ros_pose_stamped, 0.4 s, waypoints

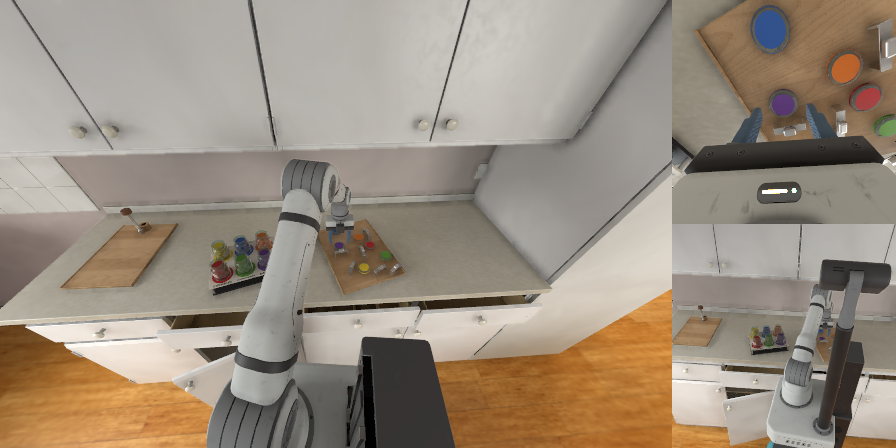R -51 -618 61, 0 1 -100, -99 -10 0, 64. Base. Head -87 41. Camera -72 66 742, 4 -75 -65, -100 -5 0
pose: {position: {x: -0.0508, y: -0.6178, z: 0.0610}, orientation: {x: -0.743, y: 0.670, z: 0.003, w: 0.001}}
gripper: {position: 0.0635}
base: {forward: 0.0000, left: 0.0000, turn_left: 0.000}
head: {pan: -1.517, tilt: 0.714}

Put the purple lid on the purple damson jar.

pose: {position: {x: -0.0508, y: -0.6178, z: 0.0330}, orientation: {x: -0.741, y: 0.671, z: 0.000, w: -0.002}}
base: {forward: -0.0001, left: 0.0000, turn_left: 0.000}
